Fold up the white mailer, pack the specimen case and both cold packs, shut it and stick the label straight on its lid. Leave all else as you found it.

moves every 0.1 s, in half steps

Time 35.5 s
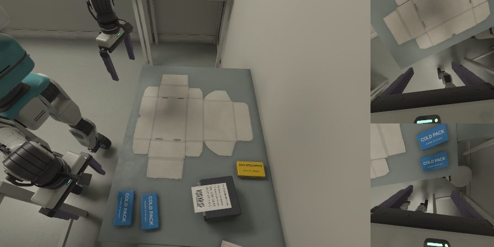C557 R426656287500600500466500406128e365616321 L436642413500600500466500406128e408589481

hold
B500500505
B500500519
R501500502 B500500536
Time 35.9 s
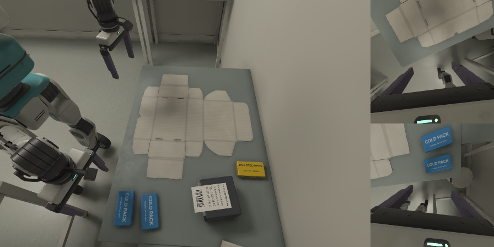C557 R430656291500600500469500405128e367616322 L435642418500600500469500405128e405589484

R502500504 L500500504 B500500551
B500500560
R501500502 B500500563
B500500560
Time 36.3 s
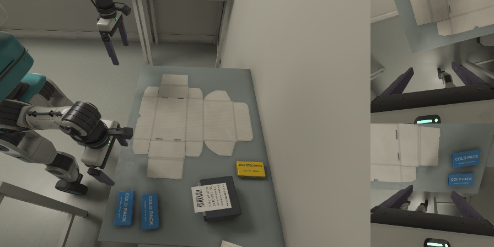C557 R446656315500600500487500401128e377616333 L427642440500600500487500401128e387589499

B500500552
B500500538
R500500498 B500500520
L502500498 B503500505
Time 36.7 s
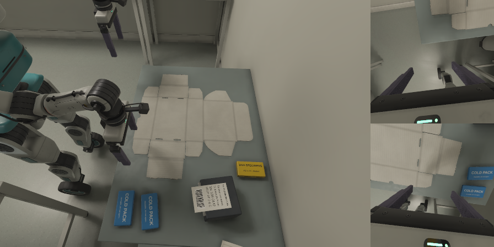C557 R452656329500600500497500400128e383616341 L421642451500600500497500400128e373589507

R500500496 L502500496 B511500499
B523500499
B534500500
B544500501
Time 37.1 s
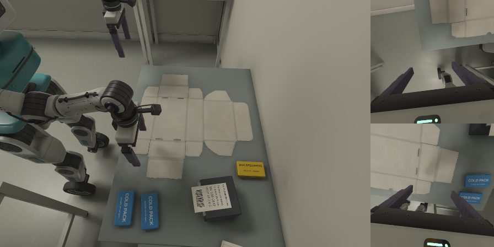C557 R463656327500600500497500400128e392616341 L433642450500600500497500400128e383589506

B553500501
B559500500
B563500500
B564500500
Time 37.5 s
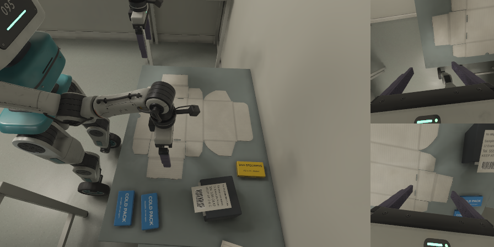C557 R486656327500600500497500400128e418616340 L456642449500600500497500400128e408589506

B563500500
B560500500
B555500501
B547500501
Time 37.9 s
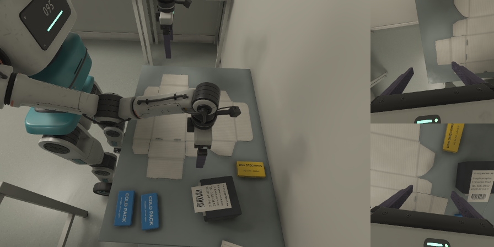C557 R516656326500600500497500400128e445616339 L486642449500600500497500400128e435589505

B538500500
B528500500
B516500500
hold
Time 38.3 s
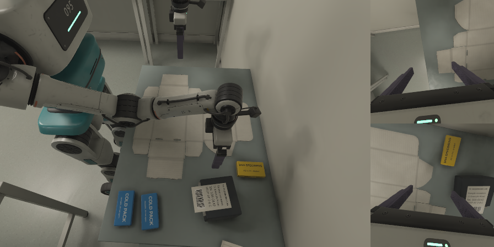C557 R527656326500600500497500400128e458616339 L497642448499600500497500400128e448589504

hold
hold
hold
hold
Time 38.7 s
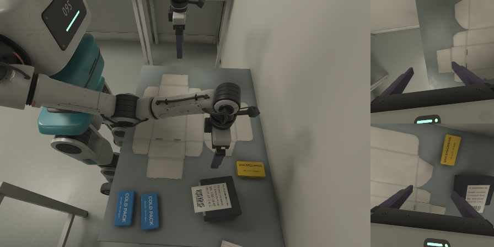C557 R526656326500600500497500400128e457616339 L496642448500600500497500400128e448589504

hold
hold
E499512
E498538
E497567
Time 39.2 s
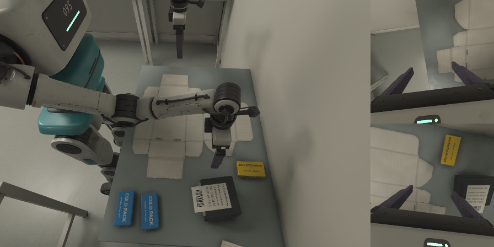C557 R526656326500600500497500400128e458616339 L496642448500600500497500400128e448589504

E496586
E496584
E497561
hold
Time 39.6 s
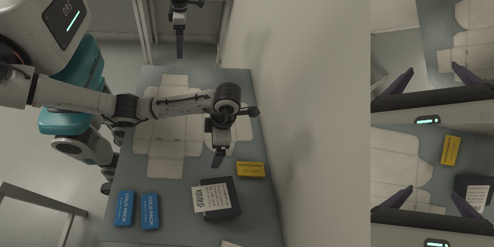C557 R526656326500600500497500400128e458616339 L496642448500600500497500400128e448589504

hold
hold
hold
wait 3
R502498500
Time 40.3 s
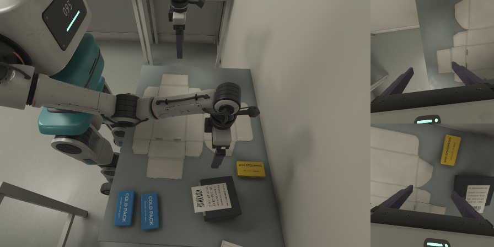C557 R526656326500600500497500400128e458616339 L496642448500600500497500400128e448589504

R510494499500496496500
R522486497501490488500e500504486
R532478498500486482500e499508476
R540470501499480478500e498508470
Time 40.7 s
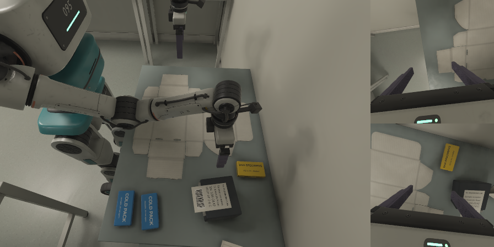C557 R531653326508600500504500400128e458617336 L496642448500600500497500400128e448589504

R548462511499472474500e500508464
R549456520498464470500e497508458
R546454535500458468500e494510452
R536456550500450470500e494510446
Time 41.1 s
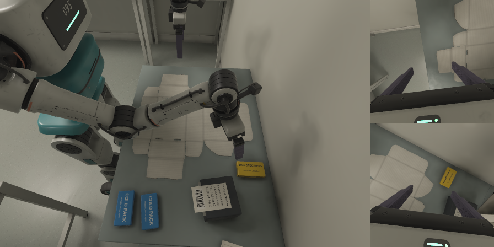C557 R541644330529596504529495404128e457618327 L496642448500600500497500400128e448589504

R520464566499444474500e491510443
R500478583499440478500e489508439
R475494594500438484500e485506437
R449510599503436490500e483506438
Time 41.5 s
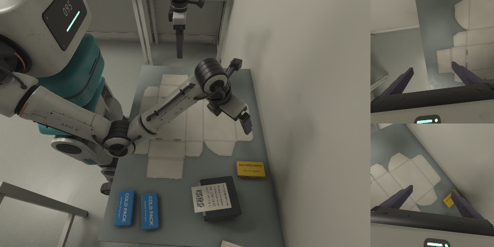C557 R542639345540590516562487423128e455620314 L496642448500600500497500400128e448589504

R425526599506436497500e481504440
R406540592507438505500e481500442
R390548579507442511500e480498446
R383552564508448515500e480498450
